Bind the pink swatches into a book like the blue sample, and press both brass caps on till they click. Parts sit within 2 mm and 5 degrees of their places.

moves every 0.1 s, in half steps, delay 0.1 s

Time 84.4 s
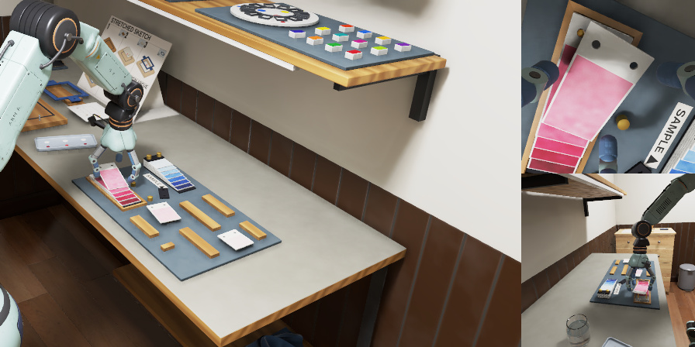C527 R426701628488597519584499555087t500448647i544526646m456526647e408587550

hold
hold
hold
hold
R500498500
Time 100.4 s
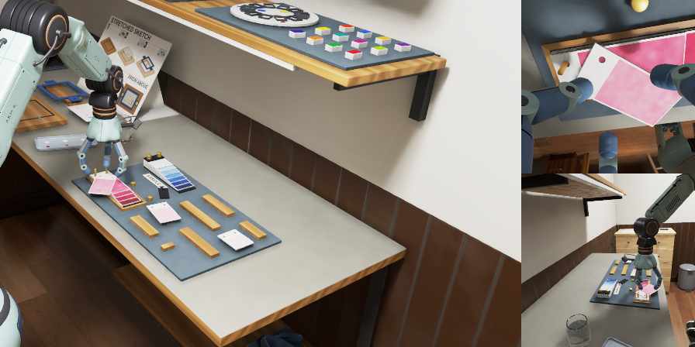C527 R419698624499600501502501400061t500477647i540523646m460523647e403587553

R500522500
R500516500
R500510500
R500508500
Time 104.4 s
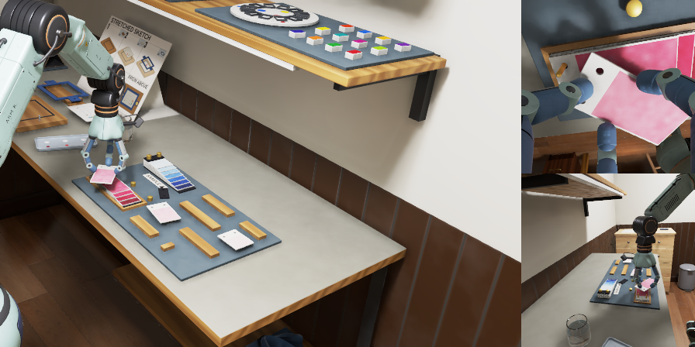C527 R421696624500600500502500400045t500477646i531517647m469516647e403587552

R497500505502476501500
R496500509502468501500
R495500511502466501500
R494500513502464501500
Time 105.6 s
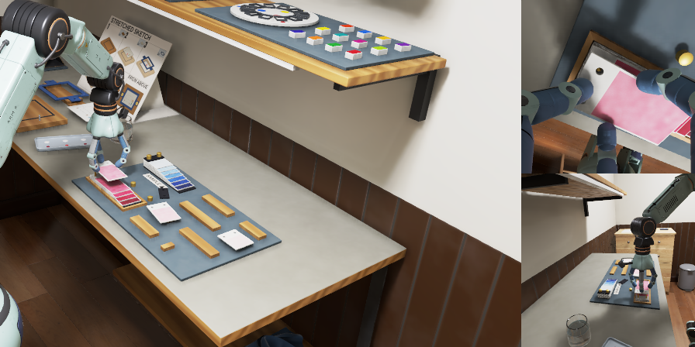C527 R418697630498600503563504423045t500477646i531517647m469516647e402589555

hold
hold
hold
R499500497500502500500
R498500495
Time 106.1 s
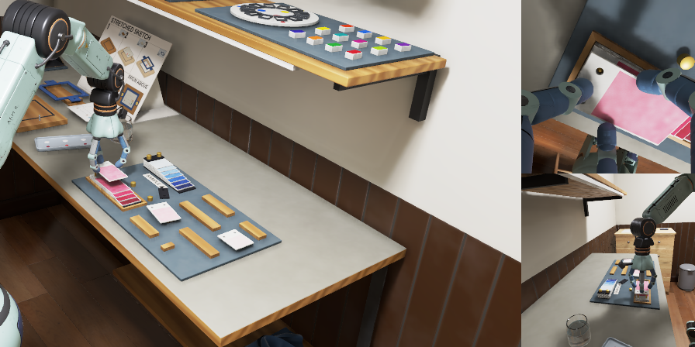C527 R418697630498600502565504424045t500477646i531517647m469516647e402589556

R498502495
R499504497
R500506500
R500508500
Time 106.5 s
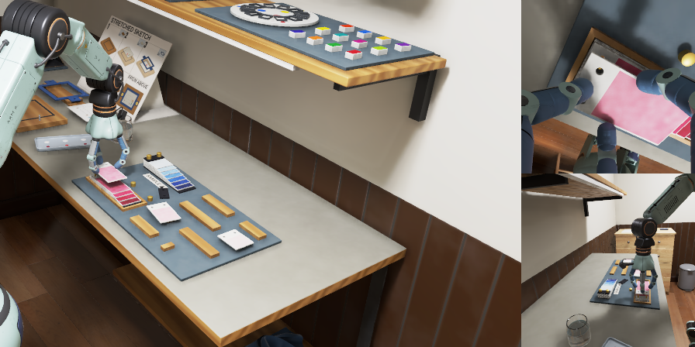C527 R417698629498600503565504424045t500477646i531517647m469516647e402589555

hold
hold
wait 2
R501500503
R501504503
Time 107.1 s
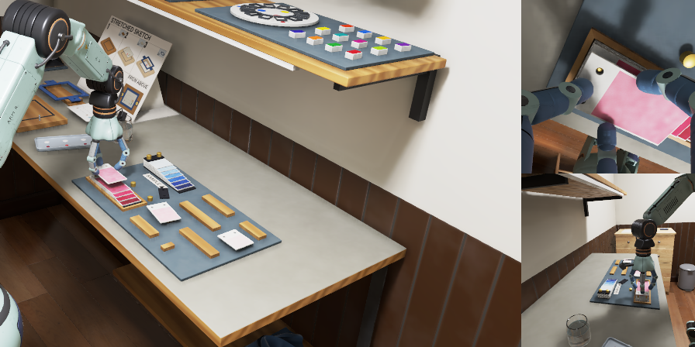C527 R417698629498600502565503424045t500477646i531517647m469516647e402589556

R500510500
R500520500
R500528500
R500520500
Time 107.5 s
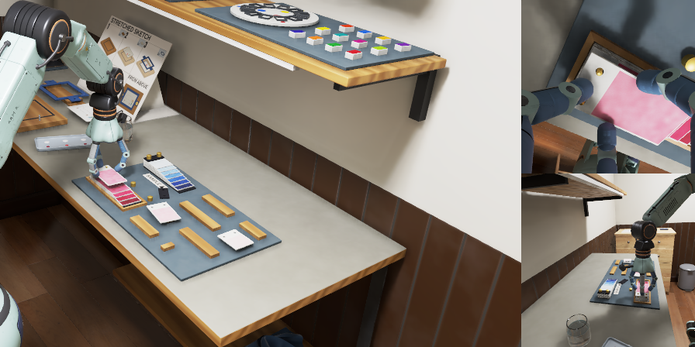C527 R418701629498600503565504424045t500477646i531517647m469516647e403590557

hold
hold
Ri510506500m490506500
Ri511506500m489506500
Ri512506501m488506501
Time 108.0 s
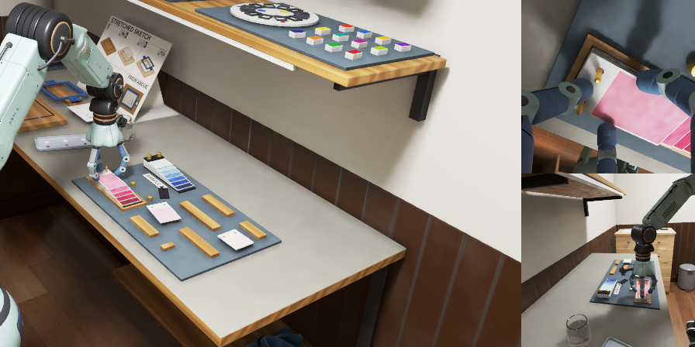C527 R418703629498600502565503424046t500477646i531517647m469517647e403591558

Ri509505500m491505500
Ri502502499m498502499
Rm501501499
hold
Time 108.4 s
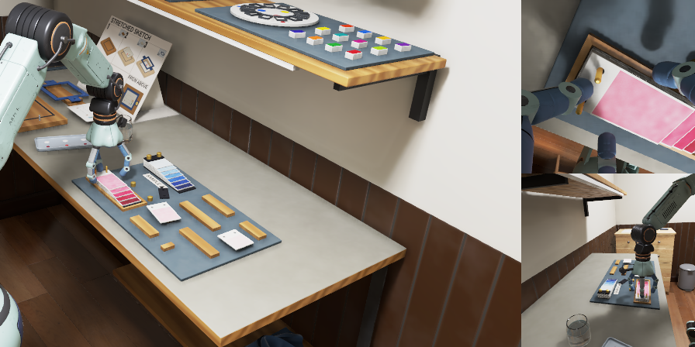C527 R418703629498600502565503424064t500477646i542524647m457523647e403591558

Ri499500500
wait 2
R500494500t500475500
R500486500t500473500i503502500m497502500
R500476500500492500500t500476500
R504470497500484500500
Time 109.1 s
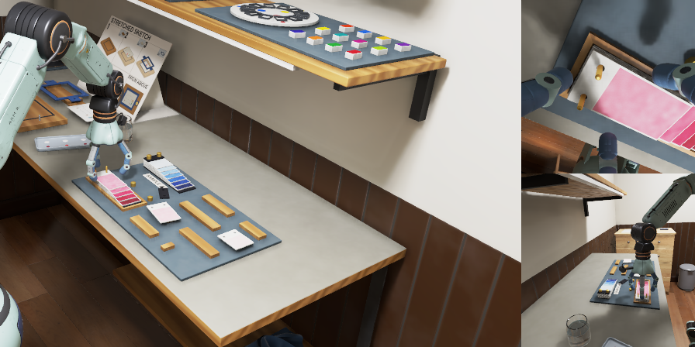C527 R418701629498600502565503424079t500455647i542525647m458524647e403591557

R520478485500476500500
R538490472501472498500i501500500
R546498464500468500500
R547498463498466499500
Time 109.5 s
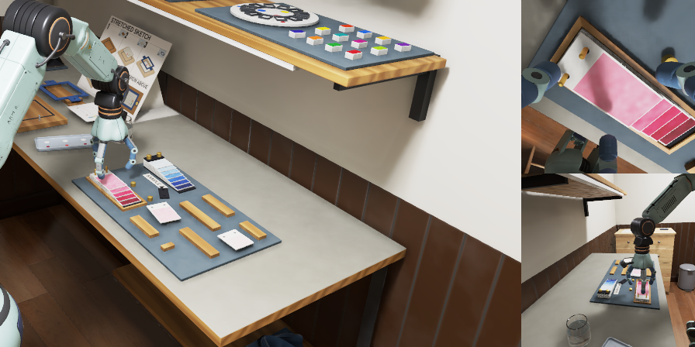C527 R423697625498600503578503438085t500449647i544525647m456525647e404588553

R549500464498464499500
R549500464501464498500
R549500464501464498500
R547500463498462499500
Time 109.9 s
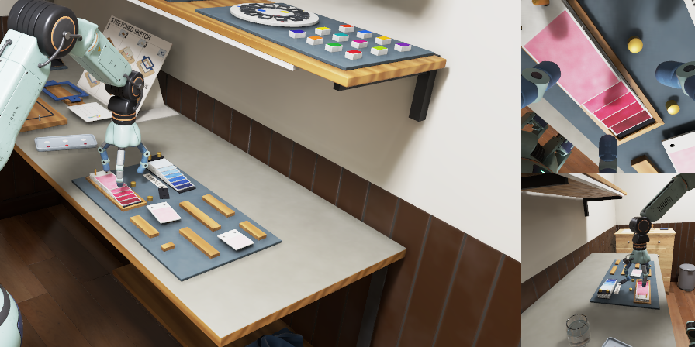C527 R434697617498600502592503461085t500449647i544525647m456525647e408586549

R547500463498462499500
R549500464500462500500
R549500464500462500500
R549500464499460497500
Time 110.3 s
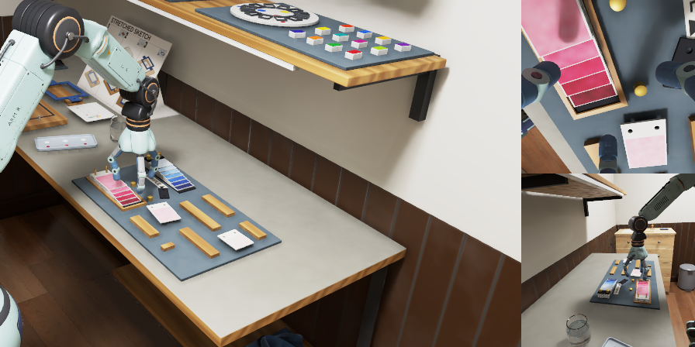C527 R444697609498600501599502488085t500449647i544525647m456525647e412585545

R549500464499460497500
R549500464501462498500
R549500464500462500500
R546502464498462499500
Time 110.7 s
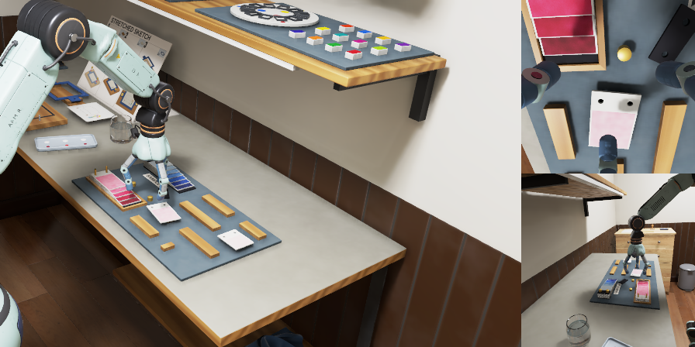C527 R455697601499600501598501518085t500449647i544525647m456525647e415585542

R545506466499464497500
R542510467501466498500
R535514473500466500500
R525518481498468499500
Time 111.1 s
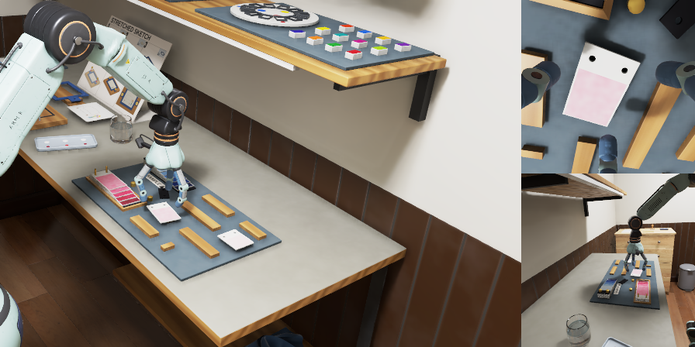C527 R464699594499600501590500543085t500449647i544525647m456525647e419585539

R513518491499470497500
R504516495501472498500
R501510498500482500500
hold
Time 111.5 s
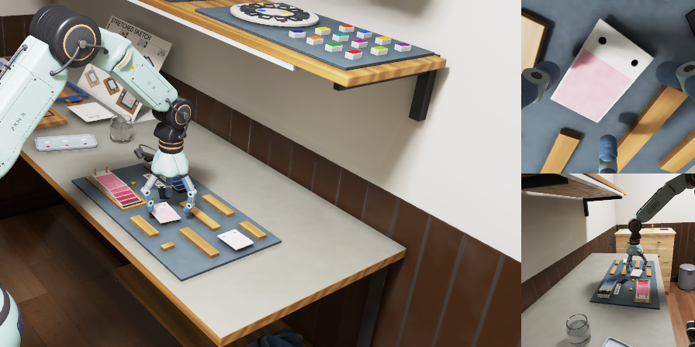C527 R467702592500600501579500562085t500449647i544525647m456525647e421586539

hold
hold
R498502504500512500500
R497506505500522500500
